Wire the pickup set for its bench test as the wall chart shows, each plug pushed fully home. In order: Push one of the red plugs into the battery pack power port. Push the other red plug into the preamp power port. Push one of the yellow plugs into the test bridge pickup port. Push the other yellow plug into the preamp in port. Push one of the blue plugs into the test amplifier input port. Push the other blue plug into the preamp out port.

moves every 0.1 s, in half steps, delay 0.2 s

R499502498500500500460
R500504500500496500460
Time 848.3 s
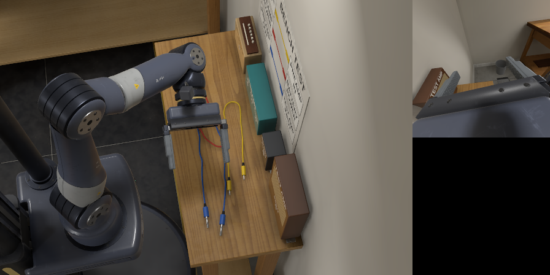C566 R489814371512531406403482482110e434749376

R499506503501492502460
R500508507504484502460
R501512513504476502460
R499516522503468505460
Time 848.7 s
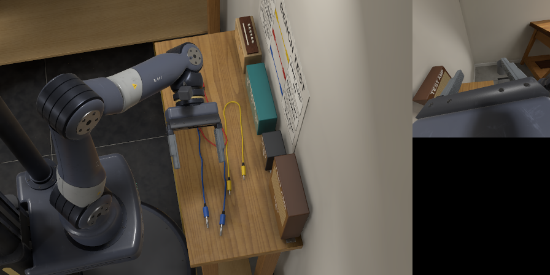C566 R489815372518532407405482475081e432749375

R500520528502464508460
R499522531502464508467
R500526532500464507500
R500526532500462507500
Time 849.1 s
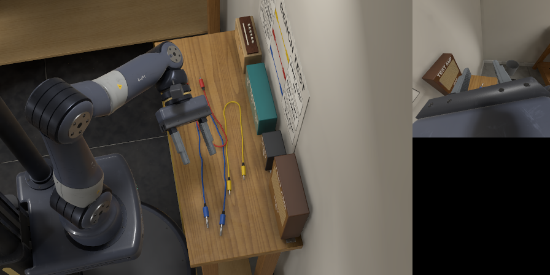C566 R489818378539535415415478452045e428748373

R501524534502462508500
R500524532503464510500
R500526532501464509500
R500526532501464509500
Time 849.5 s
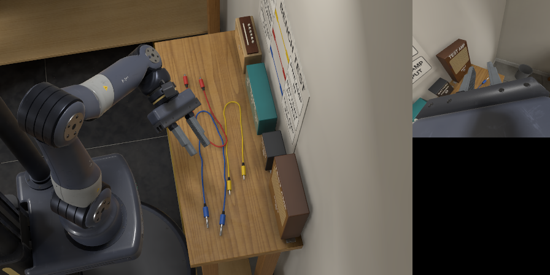C566 R490823386559538429433474430030e425748370

R501524534502464511500
R500524532502464511500
R500524532501464509500
R502524531501464509500
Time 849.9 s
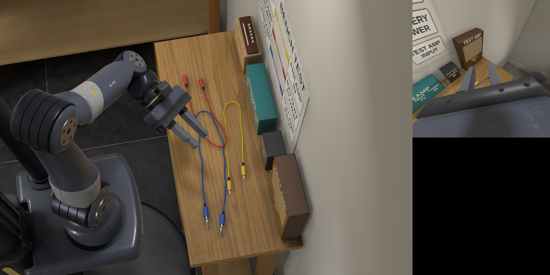C566 R490829393573544448457470415030e422747366

R501524534502464511500
R500524532502464511500
R500524532501464509500
R500524532501462509500
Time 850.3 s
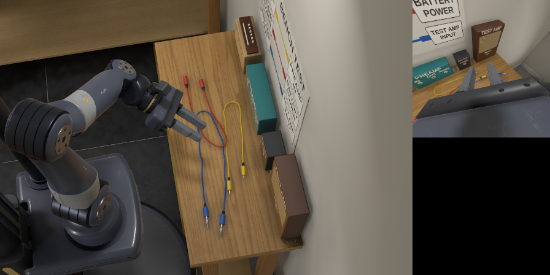C566 R490834401581550469483468407030e420747362

R501524534502462511500
R502524531501464509500
R502526531499464510500
R501524534499464510500
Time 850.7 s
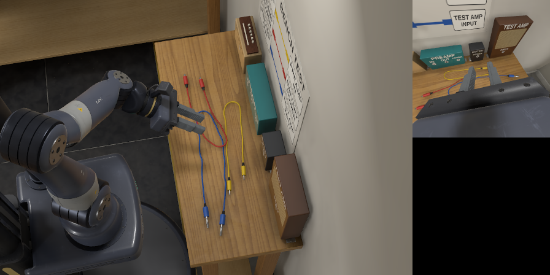C566 R490839408583555492512468406030e419747358

R500524532498464508500
R501526534498464508500
R503524533499464510500
R502524531496462509500
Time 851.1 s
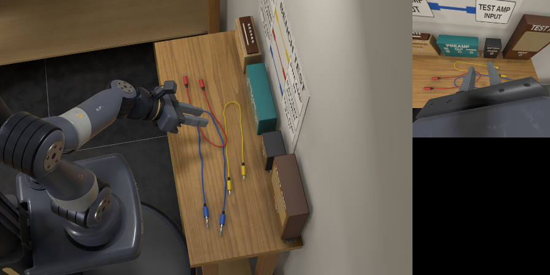C566 R491844416578561513539469413030e418748356

R500524532496462509500
R500526532498464508500
R503526533498464508500
R502526531498464508500
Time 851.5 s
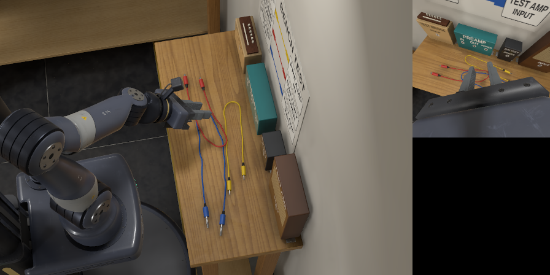C566 R491848423567567532563471428030e418747359

R502526531500464507500
R500526532501464509500
R501528534501464509500
R500528532501464509500
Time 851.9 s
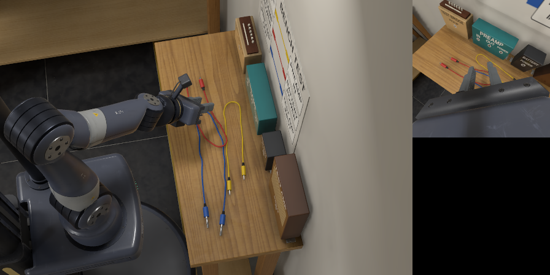C566 R491853431551571548582475448030e423747364

R502528531503464510500
R502528531503464510500
R500528532503464510500
R499530531506466510500
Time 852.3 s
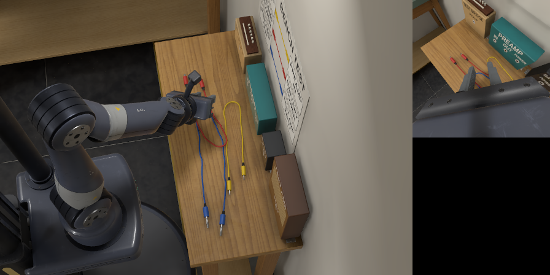C566 R491859438531573561595482472030e433749372

R500534532507464512500
R502536531507464512500
R502538527507466512500
R500540523509466511500
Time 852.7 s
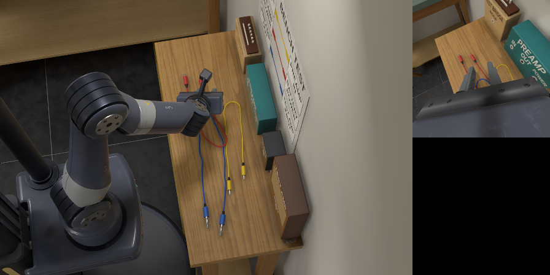C566 R492865446507571570600491498030e448753380

R500536519511468510500
R500530512511474510500
R500520507507484508500
R499512503504492502500
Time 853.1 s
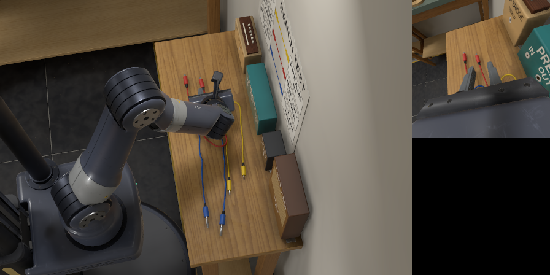C566 R492872450485566574598499521030e463761386

R498504501503496501500
R499502498
hold
hold
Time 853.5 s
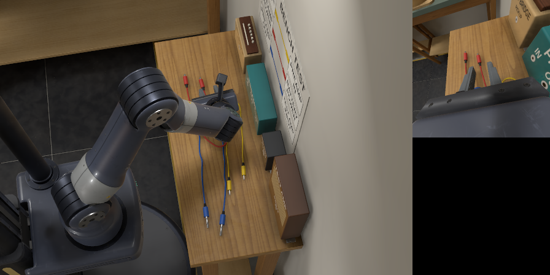C566 R492874451481564574597500525030e466764387

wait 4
R488508519498500501500
R478518538
R476526546499500503500
R480530542
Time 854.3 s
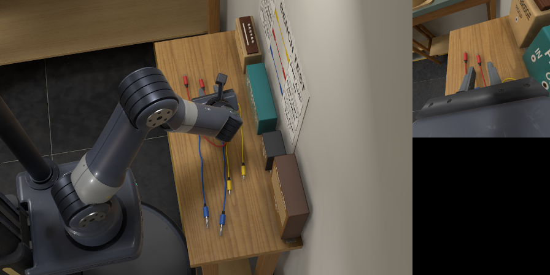C566 R490875454481564574597501525030e466764390

R487528529
R493528516
R496522505
R498516501
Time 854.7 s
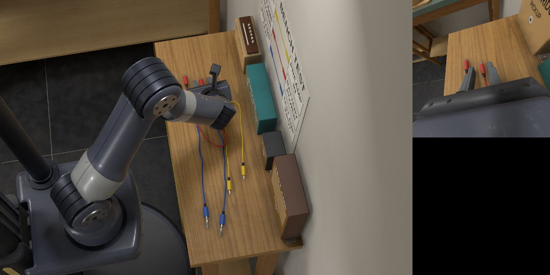C566 R487881462480565574597502525030e468769396

R499510498
hold
hold
R499502498500498500470
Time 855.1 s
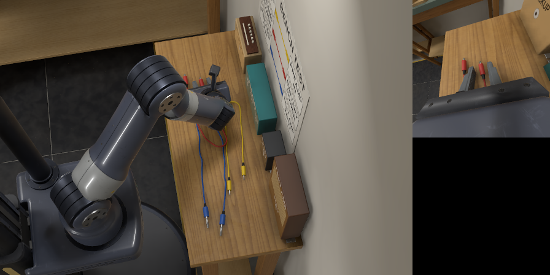C566 R487884462480564574597502525030e469770398

hold
hold
hold
hold
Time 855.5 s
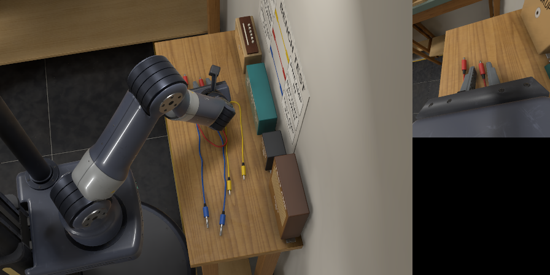C566 R487884462479565574597502525017e470770398

hold
hold
hold
R499490498
R500478496500502500500
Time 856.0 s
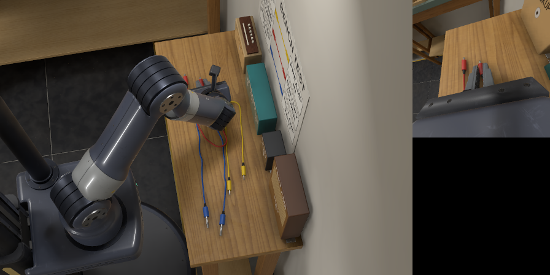C566 R487884462479564574597502525011e470770398

R501466490501504502500
R504456486501508502500
R509454476499518503500
R513458467500528504500
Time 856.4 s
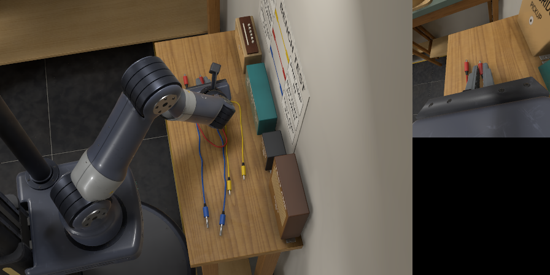C566 R488877461481564574597502522011e465766394

R517472458499534505500
R520486451499536505500
R523496449501536506500
R524500446501538506500
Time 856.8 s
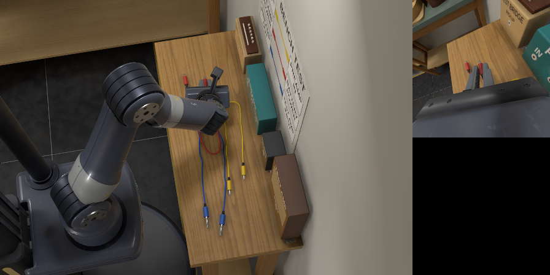C566 R491870452497564576600506498011e458759386

R522502447501538506500
R522502447500538504500
R522502447500538504500
R521502448501538506500
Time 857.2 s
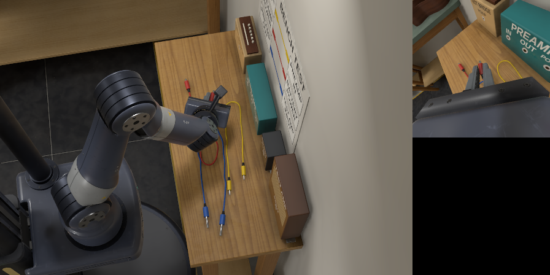C566 R496870441516564575595511470011e456756381

R522502447503538505500
R522502447503538505500
R522502447503536505500
R522502447503538505500
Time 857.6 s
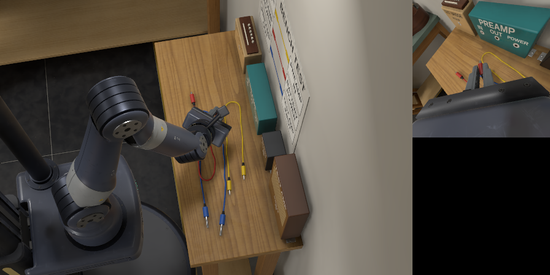C566 R501870430534564569582515445011e453754377

R522502447505538504500
R523502449505538504500
R522502447505538504500
R521502448504538502500
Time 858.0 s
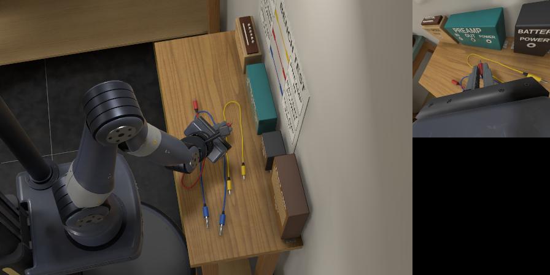C566 R506870418550563559563520425011e451753374

R524504451504538502500
R529508455505538504500
R531512463506538503500
R531514470505536501500
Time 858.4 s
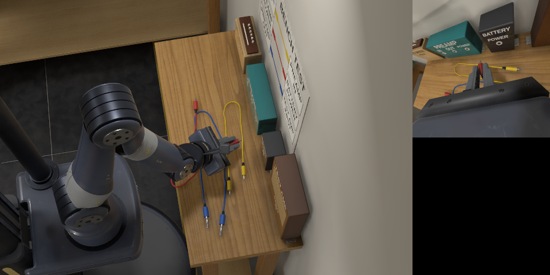C566 R511871408564563544538524411011e451753373

R527514479503530501500
R524514486503522501500
R518512494503512501500
R511508498
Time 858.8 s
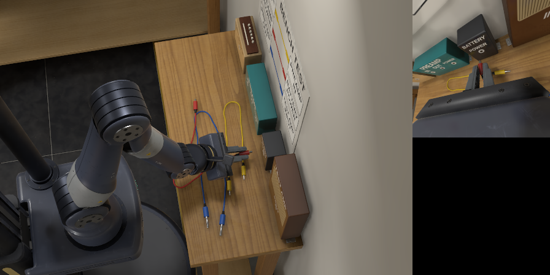C566 R517873403572563531517527405011e456756376

R504504500
hold
hold
hold
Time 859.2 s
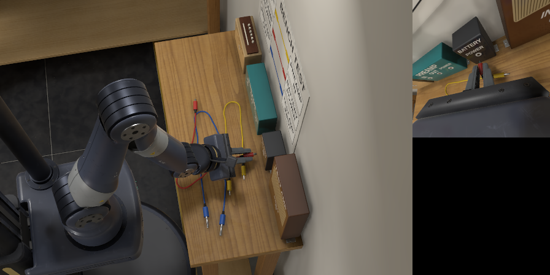C566 R519874403572563530515528405011e457756377

hold
hold
hold
hold
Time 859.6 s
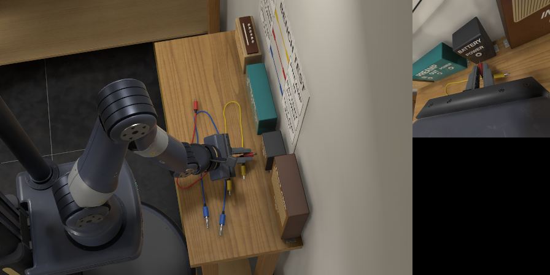C566 R519874403572563530515528405011e457756377

hold
hold
hold
R506502499
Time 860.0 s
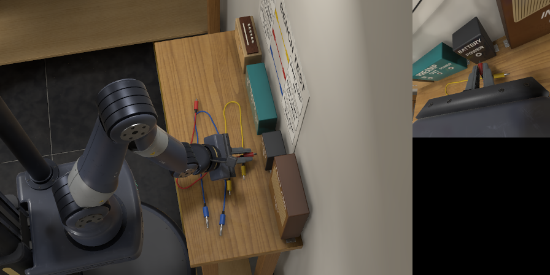C566 R519874403572563530515528405011e457756377

R512502500500502500500
R514502501
R514502501
R510502501
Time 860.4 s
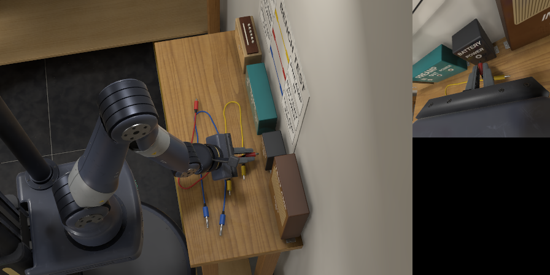C566 R521874403572563530515528405011e458757377

R508502502
R508502502
R509502499
R513500499500500500500
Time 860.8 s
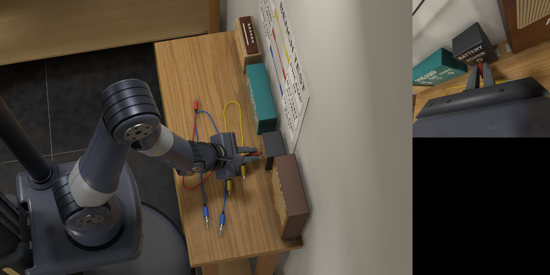C566 R523874403572563529515528405011e459757377

R519500500
R524500502
R527500503
R524500502
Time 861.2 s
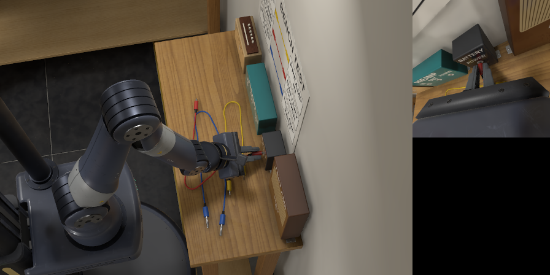C566 R525874404571564530515528405011e459757377

R517500501
R509500499
R502500499
R498500497
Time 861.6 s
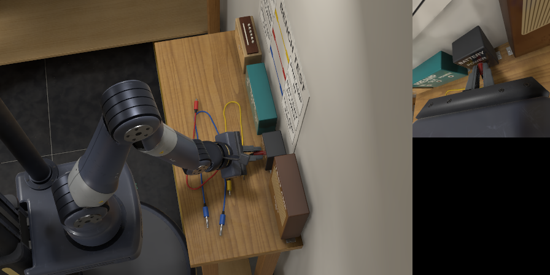C566 R526874404571564530515528405011e460757377

R498500497
R498500497
hold
hold
R498500497500500500519
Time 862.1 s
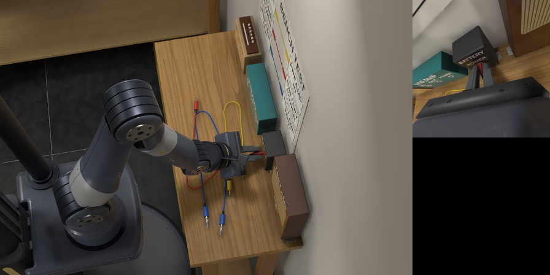C566 R525874404572563530515528405011e460758377

R501500497
hold
hold
hold
R492494498
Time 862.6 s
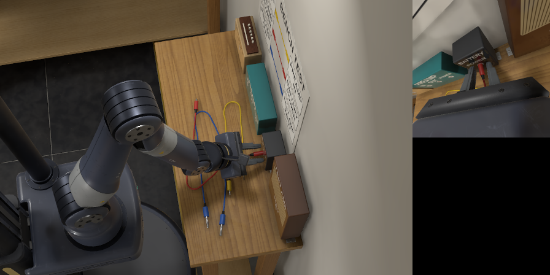C566 R526874404572563530515528405030e460757377

R485484497
R474468499499498498500
R462456502499494498500
R447450505497484499500
